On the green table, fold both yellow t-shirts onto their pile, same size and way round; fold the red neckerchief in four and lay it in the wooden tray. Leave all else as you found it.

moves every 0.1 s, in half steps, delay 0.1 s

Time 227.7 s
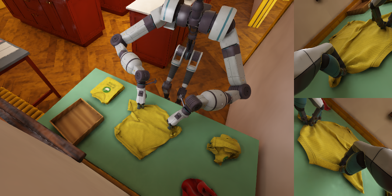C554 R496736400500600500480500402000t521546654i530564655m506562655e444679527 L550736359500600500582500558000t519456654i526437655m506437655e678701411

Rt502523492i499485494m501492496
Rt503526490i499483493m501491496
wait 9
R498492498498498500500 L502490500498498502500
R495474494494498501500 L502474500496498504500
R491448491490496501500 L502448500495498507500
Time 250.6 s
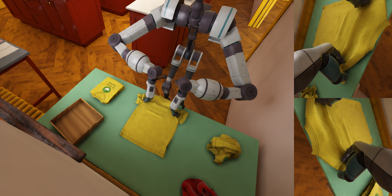C554 R505733425472588539492538408043t522525653i529590654m506588654e443669511 L569733389549587496574460555043t522475653i530412654m506410655e676688400

R499500512i501502500 L510500505500500500500i500496500
R499498510 L510500505
R499496508 L508498503
R499496506i500501501 L506496501
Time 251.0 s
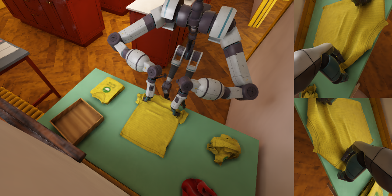C554 R505732427472588539492538408045t522525653i530591654m506590654e442668512 L571732390549587496574461555045t522475653i530408654m506410655e678688400

R498494504i500500501 L504496500
R498494502i500498500 L502494500i500501500
R498492500 L502494498i500502500
R498494500 L502492498
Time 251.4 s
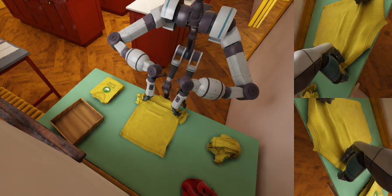C554 R505731428472587539492539408045t522525653i530591655m506590654e441667513 L572731390549587496574461555046t522475653i530408654m506409655e678687400

R498492500 L502492498
R498492500 L502490500i500501500
R498492500 L500490500
R498492500 L500490498
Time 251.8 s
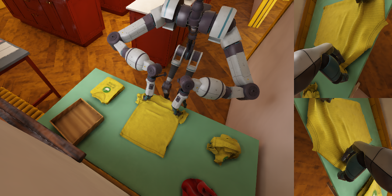C554 R504730428472587539492539408044t522525653i530590654m506590654e441667513 L572730390549587496574461555045t522475653i530410654m506409655e678687400

R498490500 L500492498
R498490500 L502490498
R498490500 L502490498e504488496
R498488500 L500488498
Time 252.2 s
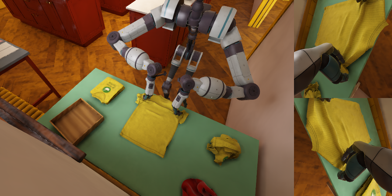C554 R504728428472587540492539408044t522525653i530590654m506590654e441666513 L572728389549587496574461555044t522475653i530410654m506409655e678686399

R498486498 L500488498
R498490498 L500490500
R498488498 L500488498
R498486498 L500486496
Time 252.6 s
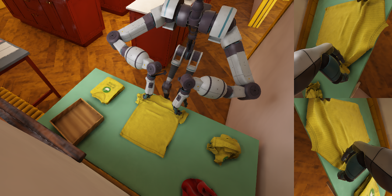C554 R504726428472587539492539408044t522525653i530590654m506590654e440665513 L572725389549587496574461555044t522475653i530410654m506409655e678684398

R498486498 L500486496
R498484496 L498484496
R498486496 L498486498
R500488496 L498488496
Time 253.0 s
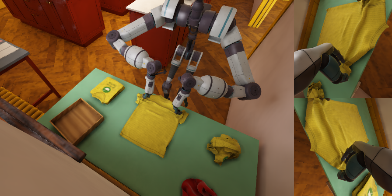C554 R503722427472587539491539408044t522525653i530590654m506590654e440663513 L572723388549587496574461555044t522475653i530410654m506409655e677683397

R500492498 L500492498
L500494498
hold
hold
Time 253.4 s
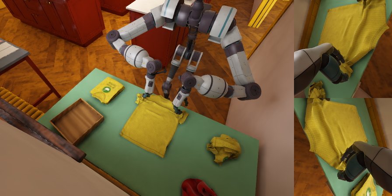C554 R503721427472587540492539408044t522525653i530590654m506590654e440663512 L572721388549587496574461555044t522475653i530410654m506409655e677683397

hold
R498490500498500496500 L500492498503504506500
R498480498493498493500 L502482498503506512500
R496468498487496487500 L505468492506508520500
R496462496482494483500 L507464487506510524500
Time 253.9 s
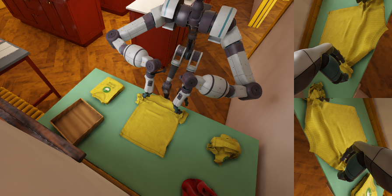C554 R503719427474589537494536407044t522525653i530590654m506590654e439662516 L572719388545589496577464552044t522475653i530410654m506409655e681681398

R493458495480494480500 L504458480508512527500
R495460490480492480500 L500460478508514527500
R493464489480492480500 L497464470508512527500
R493466487480494480500e485482554 L497466466508512527500
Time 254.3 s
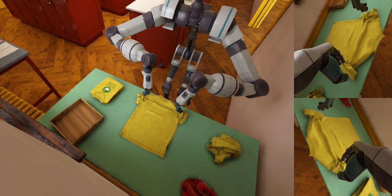C554 R503711425485596523502524403044t522525653i530590654m506590654e435659527 L571711384528596498587476543044t522475653i530410654m506409655e692677400

R493468487480494478500 L497468464510512527500
R495468484480494480500 L497470462508512527500
R494472482485490485500 L492472457506516522500
R496474478489488493500 L488474453501518514500
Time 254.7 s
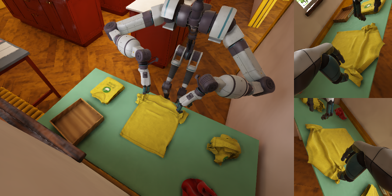C554 R502704421497599510509510401044t522525653i530590654m506590654e433656535 L570705377510599502593490535044t522475653i530410654m506409655e699674402

R498478472492486497500 L481476443499520510500
R497478468494486497500 L476478436499522508500
R497480466494486497500 L473478426499522508500
R497480466492486499500 L471480424499522506500
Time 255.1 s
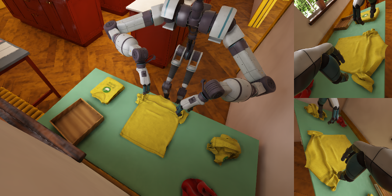C554 R501700415499600505519505402044t522525653i530590654m506590654e433655533 L566700365504600501598496520044t522475653i530410654m506409655e694673399

R498484472494488499500 L474484434499518506500e460494475
R498488478496492498500 L480488452498512504500
R499494488498496500500 L490494473
R500498498498498500500
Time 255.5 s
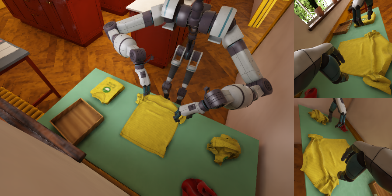C554 R501697410500600501526501403044t522525653i530590654m506590654e433655531 L561697353500600500600500509044t522475653i530410654m506409655e687672395

R502500502
hold
hold
hold
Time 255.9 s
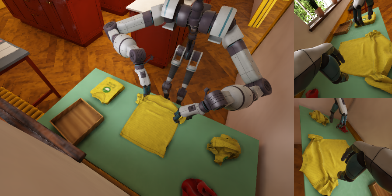C554 R501697410500600500527500404044t522525653i530590654m506590654e433655531 L561697353500600500600500510044t522475653i530410654m506409655e687672395

B501500500
B510500500
B525501500
B539502499
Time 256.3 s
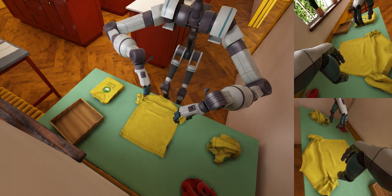C554 R501696409500600500527500404044t522525653i530590654m506590654e432655528 L560696352500600499600500510044t522475653i530410654m506409655e685672392

L495510488502502500500 B544503499
B538502499
B523501500
hold
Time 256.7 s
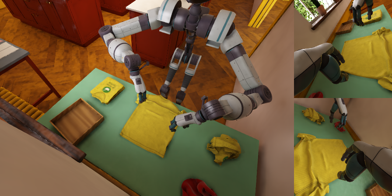C554 R492698392500600501526501404044t522525653i530590654m506590654e425655515 L552699335500600501600500509044t522475653i530410654m506409655e678673378

hold
hold
hold
hold
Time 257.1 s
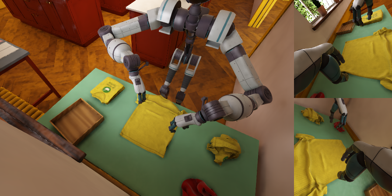C554 R493696395500600500526500404044t522525653i530590654m506590654e425655515 L553696338499600500600501509044t522475653i530410654m506409655e679672379

hold
hold
hold
hold
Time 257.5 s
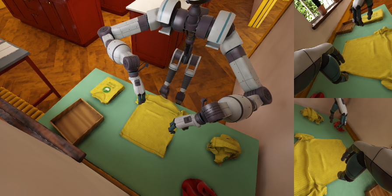C554 R493697393500600500526500404044t522525653i530590654m506590654e425655515 L552697336500600500600500509044t522475653i530410654m506409655e678672379

hold
R513504493500496500500t500502500i500498500m500498500 L493504493500504500500t500498500i500501500m500503500
R533504491500490500500t500505500i500496500m500495500 L489506487500508500500t500499500i500499500m500501500
R557508487500484500500i500496500 L484510481500514500500t500494499i500503499m500502499
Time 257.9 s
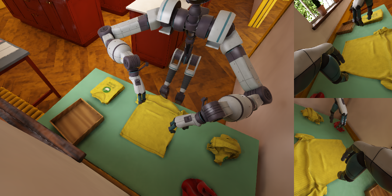C554 R494697393500600500528500404043t522526653i530589654m506589654e426656513 L552697336500600500600500507043t522474653i530410654m506411655e677673378

R571510484500480500500t500504500i500496500m500495500 L480512476500516500500t500499500i500501500m500501500
R579514481500476500500t500504500i500496500 L477516472500518500500t500501500i500500501m501500500
R579514481500476500500t500502500i500499500m500499500 L475518472500518500500t500494499i500503500m500503500
R579514483500476500500t500508498i499495499m500497499e521514440 L476520474500520500500t500500501i500500501m500501500
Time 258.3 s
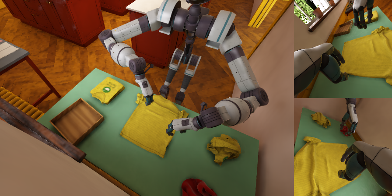C554 R508699390500600500542500409032t522531653i530584654m506583654e429661502 L548700331500600500600500496041t522472653i530411655m506412654e669674376

R579514483500478500500t499501500i500499500m500499500e521514440 L476518474500520500500t500500501i500501500
R579516483500476500500t500505499i500497499m500498499e523516442 L476520476500518498500t500494499i500506499m500503499
R577518483500476498500t500497501i500501501m500501501e527520443 L476522476498518498500t499500500i500502500m500501500
R577516483500476498500t500502500i500499500m500499500 L476520476498518500500
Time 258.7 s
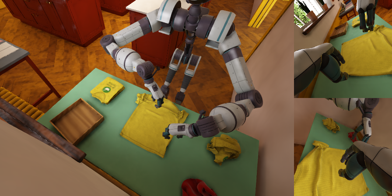C554 R524703386499600500556501417026t522535653i530581654m506582654e434664490 L543704326500600501598500482032t522468653i530415654m506414654e660675373

R577518485500478498500t500498501i500501501m500501501 L478524476500518500500t500503501m500499501
R579520485500478500500 L476524476500518500500
R577520485498478500500m500501500 L476522476500518500500m500499500
R579520485498480500500t500499500 L474524476498516500500
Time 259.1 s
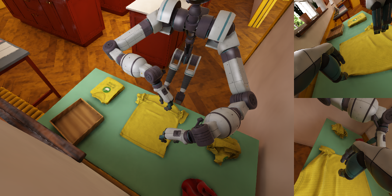C554 R540706383500600501568501427028t522534653i530582655m506582655e441668478 L538708321500600500595500470036t521470653i530414655m506414655e651675371

R581520487500484498500e539516444 L474526476498512500500
R587520488500486498500 L472526474498512500500
R589522490500486500500 L470528475500510500500
R587524490500484500500 L470530475500510498500
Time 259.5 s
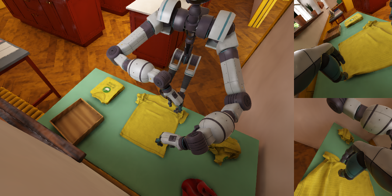C554 R556710381500600500576500435029t521533653i530583655m506583654e450671466 L533714316499600500592501461036t521470654i530414655m506413654e640675370

R583526489500484500500 L472532476498510498500
R573530488498486498500 L476534480498512500500
R567534488498488498500 L483540485498510500500
R551544485498490500500 L489546491500508500500
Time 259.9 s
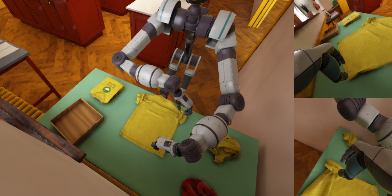C554 R572716378500600500583500444029t521533653i530583655m506583654e460676457 L527721312500600501589500454036t521470654i530414655m506413654e631675369

R539548485500492500500e532518479 L494550497498506500500
R523552488e521518490 L498550500
R513544493 L500542500
R506526497 L500524500500500500500
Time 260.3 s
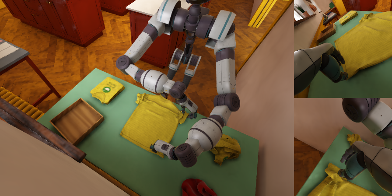C554 R579725376500600501585501447029t521533653i530583655m506583654e465680454 L526730311500600500587500451036t521470654i530414655m506413654e628678371

hold
hold
hold
hold
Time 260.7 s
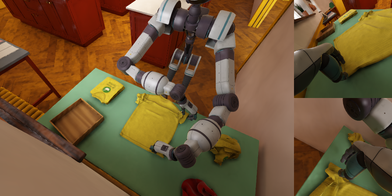C554 R580728376500600500585500447029t521533653i530583655m506583654e466680455 L526732311500600500587500451036t521470654i530414655m506413654e627678371

R502508502 L500504500
R505516506498498500500 L500506502
R505522510 L498508504
R505520508 L498506504
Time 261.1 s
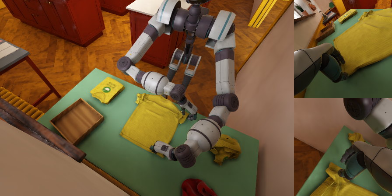C554 R581730376500600500585500448029t521533653i530583655m506583654e466682455 L526733312500600500587500451036t521470654i530414655m506413654e627679371

R505520508 L498506504
R507520507 L500506504
L500504502
R502504502
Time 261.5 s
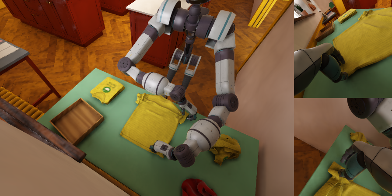C554 R582734378500600500585500448029t521533653i530583655m506583654e467684456 L526734312500600500587500451036t521470654i530414655m506413654e628679371

hold
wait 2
R500502500 L500502500
R500504500 L500504500
R500506500 L500506500
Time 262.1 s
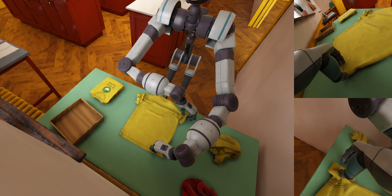C554 R582734378500600500585500448029t521533653i530583655m506583654e467684457 L526734312500600500587500451036t521470654i530414655m506413654e628679371

R500506500 L500506500
R500506500 L500508500
R500506500 L500508500
R500506500 L500506500
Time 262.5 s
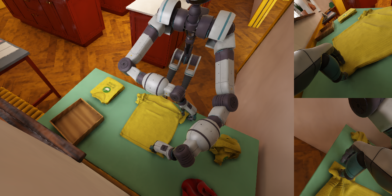C554 R582735378500600500585500448029t521533653i530583655m506583654e467685457 L526736312500600500587500451036t521470654i530414655m506413654e627680372

R500506500 L500506500
R500506500
R500508500
Li501499500
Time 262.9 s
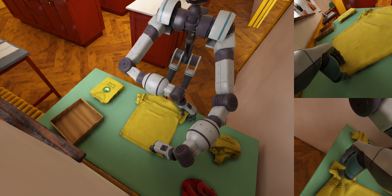C554 R582736378500600500585500448029t521533653i530583655m506583654e467685457 L526736312500600500587500451036t521470654i530414655m506414654e627680372

L500506500
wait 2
R498506500t500504500i500496500m500497500 L500506500t500495499i500503500m500503500
Rt500505500i500494500m500495500 L496506502t500494499i500505500m500504500
R496504500i500494500 L494506505t500494500m500504500
R496504500t501505500i500494500m500495500 L492506505i500505500m500504500
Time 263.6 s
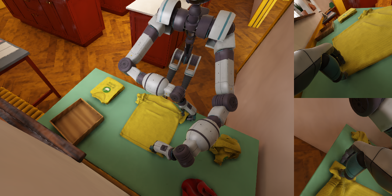C554 R581736378500600500585500448023t521535653i530578655m506579654e467685457 L525736313499600500587501451028t521466653i530418654m506417654e627680372

R496506500t501505500i500494500m500495500 L494506503t500497500i500504500m500504500
R496504500t500505500i500494500m500495500 L492506505t500496500i500504500m500504501
R496504500t500505500i500493500m500495500 L492506505t500495500i500504501m500504501
R496506500t500505500i500493500m500495500 L492508505i500504500m500504500
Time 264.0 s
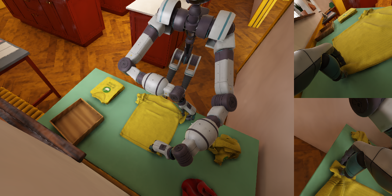C554 R581736379500600500585500448012t521540653i530571655m506573654e466685458 L524736314500600500587500451019t522462653i530424654m506422654e626680372

R496506502t500505500i500493500m500495500 L492506505t500495500i500504500m500505500
Rt500506500i500493499m500495500 L492508505t500495500i500504500m500504500
R496506500t500506500i500494499m500495500 L492506505t500495500m500504501
R496506500m500495500 L492506505t500494500i500503501m500504501
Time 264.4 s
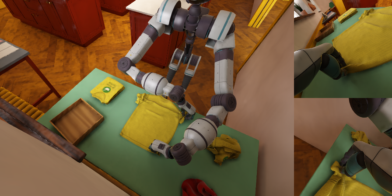C554 R580736379500600499585500448002t521544654i530565656m506568655e466685458 L522736315500600500587500451008t521458654i530430654m506428654e625680372

R496506500t500502499m500494500 L494508503t500494499i500504500m500504500
Rt500505498i500495498m500499499 Lt500494499i500504500m500505500
Rt501511497i499492497m500498498 Li500505500m500505500
Rt502517495i499490496m500497497 L500506500t500498499i500505500m500505500
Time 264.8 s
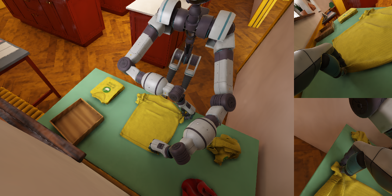C554 R580736379500600499586500448000t521544654i530562655m506564655e465685458 L521736315500600500587500451001t522455654i530434655m506434655e625681372

Rt502520494i499489496m500496498 Li500500499m500505500
L500508500t500491498i500504498m500502499
Lt501484496i499507497m500502498
Lt502481494i499511496m500503497
